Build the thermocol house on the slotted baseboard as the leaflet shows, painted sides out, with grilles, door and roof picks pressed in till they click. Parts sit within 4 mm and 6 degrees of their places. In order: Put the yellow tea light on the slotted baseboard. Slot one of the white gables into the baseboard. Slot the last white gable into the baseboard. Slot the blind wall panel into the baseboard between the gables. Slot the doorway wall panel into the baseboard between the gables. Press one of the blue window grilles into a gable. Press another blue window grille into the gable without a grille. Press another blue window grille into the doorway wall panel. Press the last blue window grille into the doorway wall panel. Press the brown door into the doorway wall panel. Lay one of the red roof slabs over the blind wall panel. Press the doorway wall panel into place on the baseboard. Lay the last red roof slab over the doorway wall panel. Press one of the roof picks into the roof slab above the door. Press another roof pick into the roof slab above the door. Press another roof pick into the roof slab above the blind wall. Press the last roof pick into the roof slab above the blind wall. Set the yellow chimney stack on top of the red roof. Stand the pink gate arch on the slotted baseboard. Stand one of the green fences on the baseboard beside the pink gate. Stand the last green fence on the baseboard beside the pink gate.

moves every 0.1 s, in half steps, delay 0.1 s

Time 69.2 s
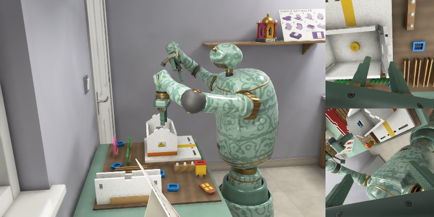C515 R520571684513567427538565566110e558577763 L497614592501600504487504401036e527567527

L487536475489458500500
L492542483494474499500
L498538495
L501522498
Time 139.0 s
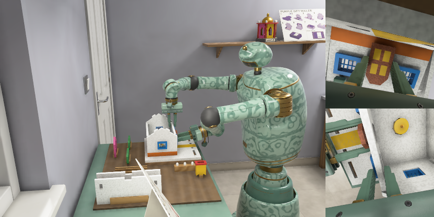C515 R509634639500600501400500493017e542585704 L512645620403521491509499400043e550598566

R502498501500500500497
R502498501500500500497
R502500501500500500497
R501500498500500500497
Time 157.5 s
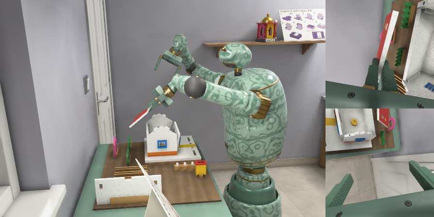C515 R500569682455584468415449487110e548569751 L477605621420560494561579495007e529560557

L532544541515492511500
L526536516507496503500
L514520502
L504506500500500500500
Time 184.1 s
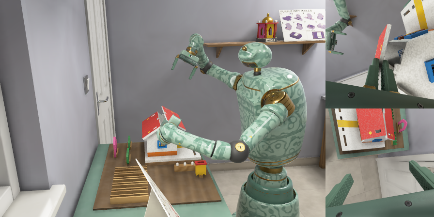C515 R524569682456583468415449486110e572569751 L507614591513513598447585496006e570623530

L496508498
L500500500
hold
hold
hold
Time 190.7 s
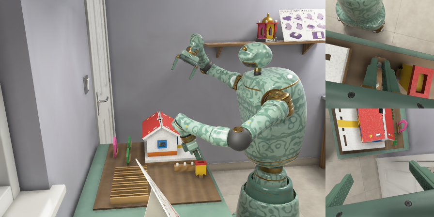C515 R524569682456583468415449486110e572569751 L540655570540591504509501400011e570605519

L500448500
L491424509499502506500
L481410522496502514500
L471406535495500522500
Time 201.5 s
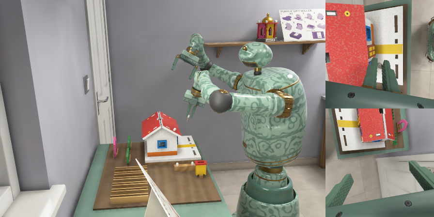C515 R524569682456584468415449486110e573569751 L529613626467592521592536484011e554572546

L455478596527482523500
L445488587526486520500
L441502572525490518500
L452518544517494512500
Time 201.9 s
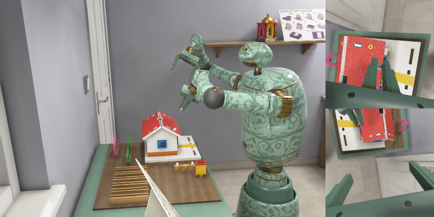C515 R524569682455583468415449486110e573569751 L518610645451581531586551503011e550577559

L469526515
L485518500504498502500
L495508498
L498502499500500500500
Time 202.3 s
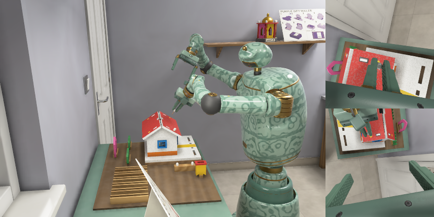C515 R524569682456583468415449486110e573569751 L512614649447578534584554508011e550581561

hold
hold
L498504499498500499500
L494510499496498500500
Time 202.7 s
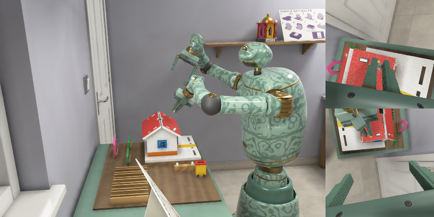C515 R524569682456583468415449486110e573569751 L511614649447578534584554508011e550582561

L492514499496496500500
L492514499496498498500
L489516500
L487520499
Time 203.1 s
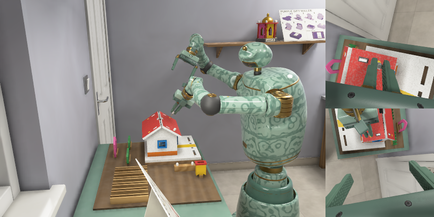C515 R524569682456583468415449486110e573569751 L509618649447579531584553508011e549583562

L486522498
L487520499
L492514499
L494510499
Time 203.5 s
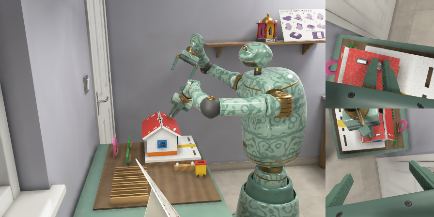C515 R524568682455583468415449486110e573569751 L506622649447579531584553508011e549586562

hold
L498502499
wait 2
L500500500
L503496499
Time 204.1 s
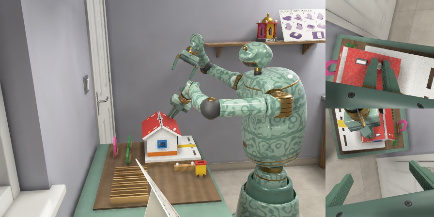C515 R524568682455583468415449486110e573569751 L506623648447579531584553508011e549587562

hold
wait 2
L500500500
hold
hold
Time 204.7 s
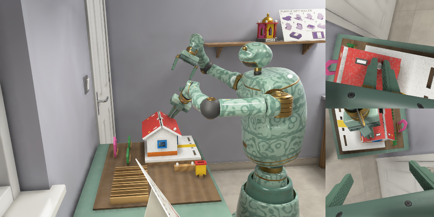C515 R524569682456583468415449486110e573569751 L506623648447579531584553508011e549586562

hold
L502498501500500500511
hold
hold
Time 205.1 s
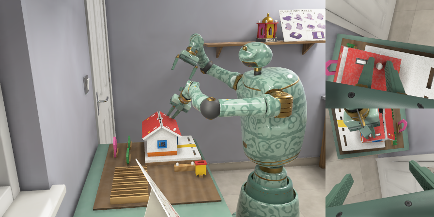C515 R524569682456583468415449486110e573569751 L506623649447579531584553508022e549586562

hold
R514498504502504496500 L509490495
R533494510504510491500 L521472488
R550492516505516485500 L530458467503490497503
R557494519507520479500 L533454440507478490500
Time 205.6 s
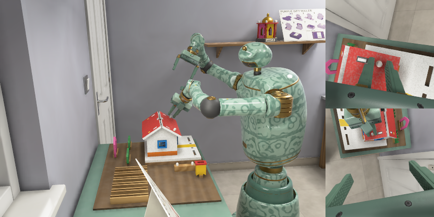C515 R529568684458586471412454490110e574566751 L509619646447579531584553509022e550582559

R563502522509524475500 L530458419512466483500
R569510522510528472500 L527466407515458481500
R576514526511532470500 L522476411513458482500
R580514527511536470500e529476509 L518484427512464483500
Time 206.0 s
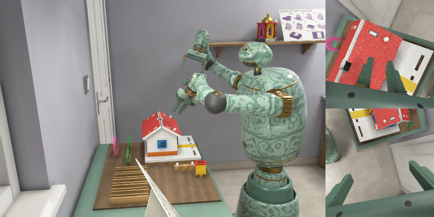C515 R543569689471594484404471506110e578561752 L515610629449582525584541536025e554574544

R572512526508534473500e532476508 L513492433511464485500
R554508518507524479500e529480509 L511500428511460485500
R533504510504514486500e520486505 L509504427511460485500
R514500502502506495500 L506510433510462487500
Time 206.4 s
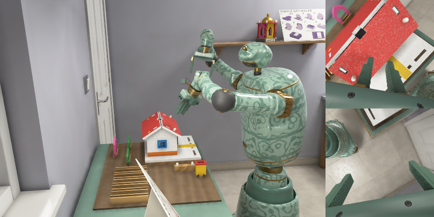C515 R556571694485599495404487525110e584557754 L518609613452586518573528562025e560571533

R504500502501502498500 L505516436509464489500
L502522437509464489500
L501528435509460489500
R501498498 L500536432509458489500
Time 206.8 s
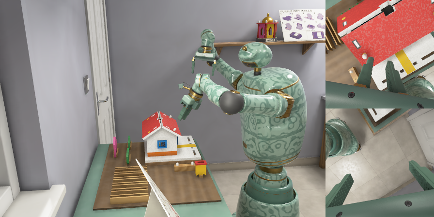C515 R557571694486599496405488527110e584557754 L519613599455589512554516583025e565571524

L495548428509456489500
L493562422511452490500
L490574419510450492500
L491578422510454493500
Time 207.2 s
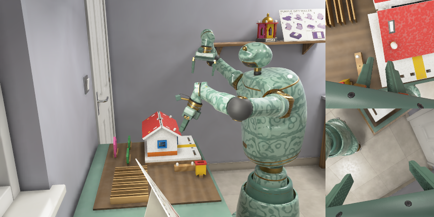C515 R557571694486599496405488527110e584557754 L518623585459591505527507596025e570576517

L487580431507460494500
L484580447506468496500
L483572466503478497500
L483556484
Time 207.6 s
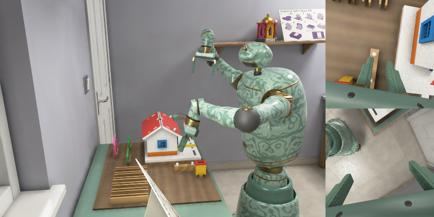C515 R557571694486599496405488527110e584557754 L515644569464593498494500600025e575587511

L488534497500498500500
L496514500
hold
hold
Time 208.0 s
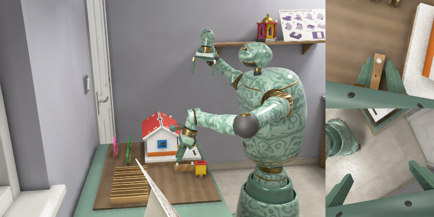C515 R557571694486599496405488527110e584557754 L513650567464593497491500600025e574589512

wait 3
L499496502
hold
L502498501
hold
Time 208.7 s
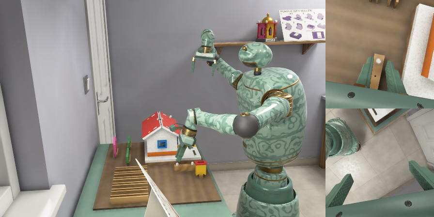C515 R557571694486599496405488527110e584557754 L513650568464593497492500600025e574589512

hold
L500514500498500504500
L498526499499498506500
L496528500
L494524499499500502500
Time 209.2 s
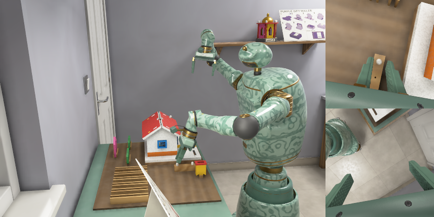C515 R557571694486599496405488527110e584557754 L513653567462592496491500600025e574592512

L496514500
hold
hold
L503498499500500500492
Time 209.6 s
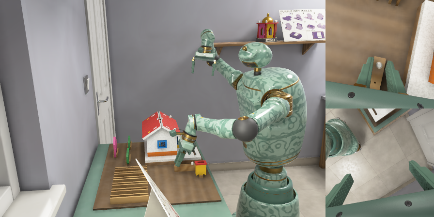C515 R557571694486599496405488527110e584557754 L512656567461592496491501600025e574593513

hold
hold
L500500500500500500493
hold
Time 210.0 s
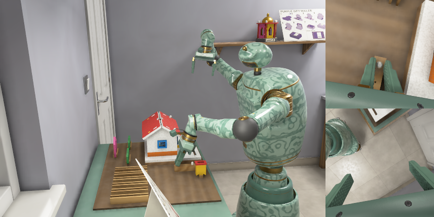C515 R557571694486599496405488527110e584557754 L512656567461592496491501600011e574593513

L500498500500500500496
hold
L500500500500500500496
L500496500
L500478500
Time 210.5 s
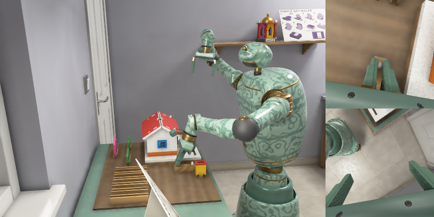C515 R557571694486599496405488527110e584557754 L512656567461592496491501600011e574593513

L500456500
L503436499
L501426498
L500436500
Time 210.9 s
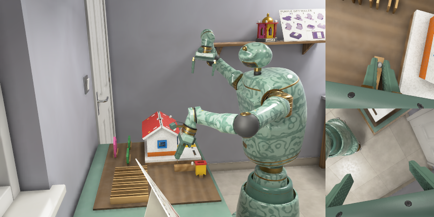C515 R557571694486599496405488527110e584557754 L512643567461592496491500600011e574587512

L500456500
L502478501
hold
L500498500
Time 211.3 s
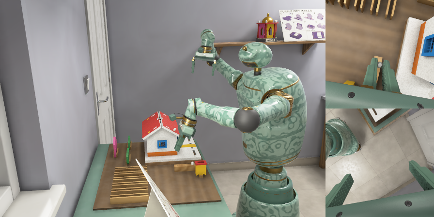C515 R557571694486599496405488527110e584557754 L512637567461592496491500600011e574584512

hold
hold
B502501500
B504503500
B507506500
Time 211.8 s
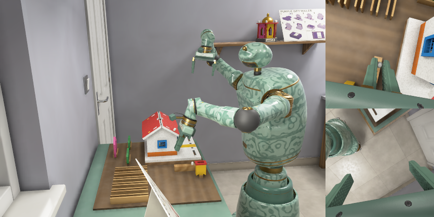C515 R557571694486599496405488527110e583557753 L511637567461592496491500600011e574584511

B510508500
L501500498 B513510500
B516512501
B518515501
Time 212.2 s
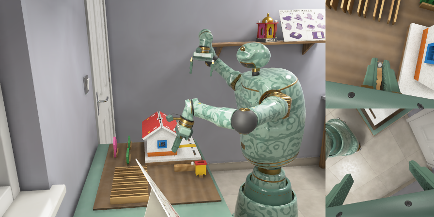C515 R552571689486599496405488527110e578557748 L507637563461592496491500600011e569584506

B520516500
B522517500
B523518501
B524520501
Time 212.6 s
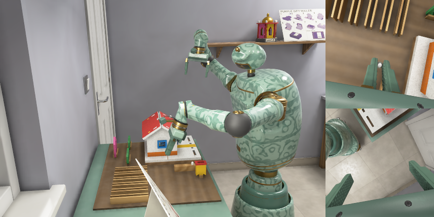C515 R543571681486599496404488527110e569557740 L498637555461592496491500600011e560584498

B525520501
B526520500
B526521500
B525521501
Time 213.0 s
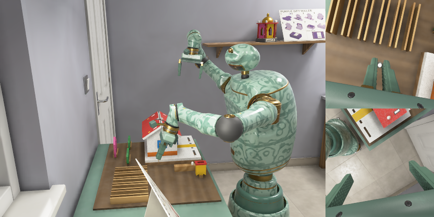C515 R534571672486599496404488527110e561557733 L489637546461592496491500600011e552584491

B525520501
B524519500
B523518500
B521517501
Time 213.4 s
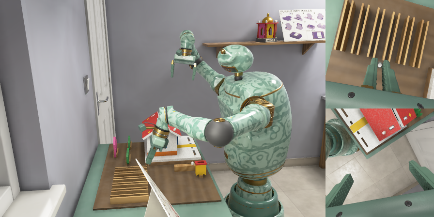C515 R522571661486599496404488527110e548557721 L477637535461592496490500600011e540584478

B520515501
B517513500
B515512500
B513510500
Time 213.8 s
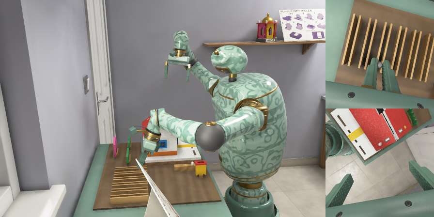C515 R515571655486599496404488526110e542557715 L471637528461592496490500600011e534584473

B510508501
B506506501
B504503500
hold
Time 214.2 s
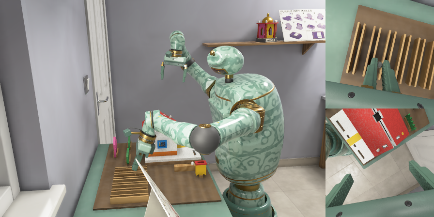C515 R510571650487599496404488526110e537557711 L466637523461592496490500600011e529584469

hold
hold
hold
hold
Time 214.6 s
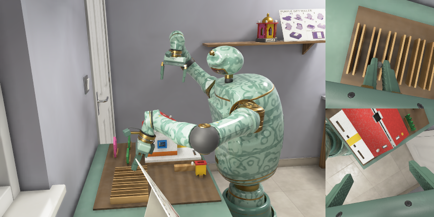C515 R510571651486599496404488526110e537557711 L466637524461592496490500600011e529584469

hold
L502482516500500496500
L501464536500500491500
L500448555501500487500
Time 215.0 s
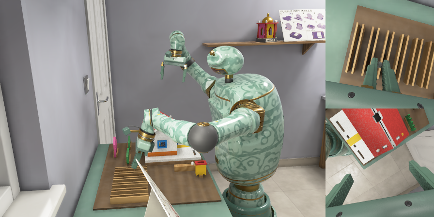C515 R510571650486599496404488526110e537557711 L466634527464593496490500600011e526581472

L498440567501500483500
L498436578501500478500
L498438582501500478500
L496444586503500479500
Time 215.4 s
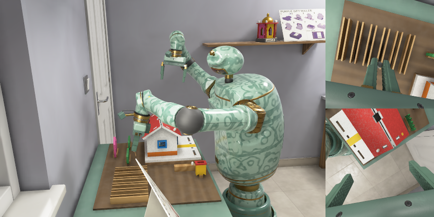C515 R510571651486599496404488526110e537557711 L465620544479598497491501600011e517569487

L495452590504500477500
L497460595503500475500
L500468597502500477500
L504478588503500479500
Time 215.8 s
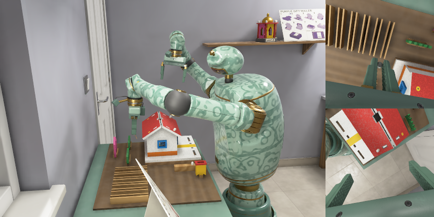C515 R510571651486599496404488526110e537557711 L464611565497600500491500600011e509562510

L507486573504500482500
L511494568503500484500
L515500573501500483500
L525512575501500483500e495522575
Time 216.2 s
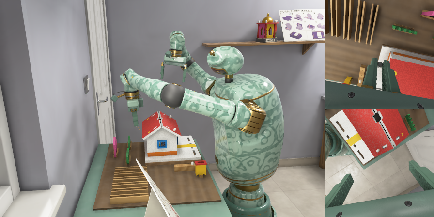C515 R510571650486599496404488526110e537557711 L466609582512599502491499600011e507562528

L533522572503500484500e492538562
L532530545502500490500e495528526
L526530516502500496500e495514496
L515518500e495512487
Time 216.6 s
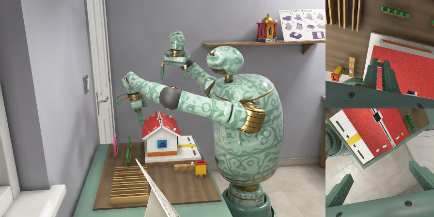C515 R510571651486599496404488526110e537557711 L472615592520598503491499600011e506567536

Le498504495
hold
hold
L504502502499500502500
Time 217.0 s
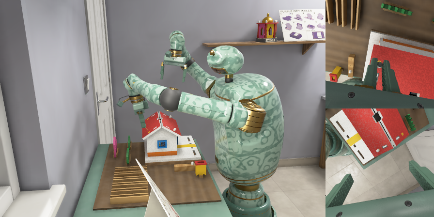C515 R510571651486599496404488526110e537557711 L473616592520598503491499600011e506568535

L503502503500500504500
L505502504499500506500
L507504503499500506500
L511512500
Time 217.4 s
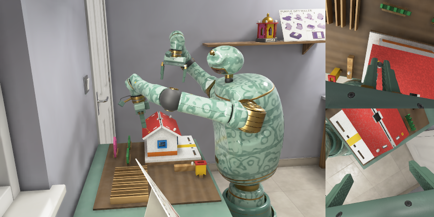C515 R510571651486599496404488526110e537557711 L474617593516599502491499600011e506568534

L513520499
L515524500
L515520500
L511514500
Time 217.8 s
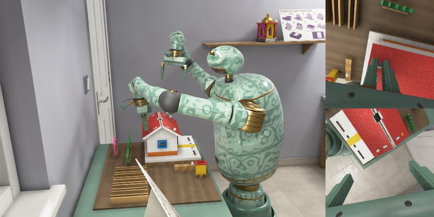C515 R510571651486599496404488526110e537557711 L476621593515599502491499600011e505569531

L508510501
L506508501
hold
hold
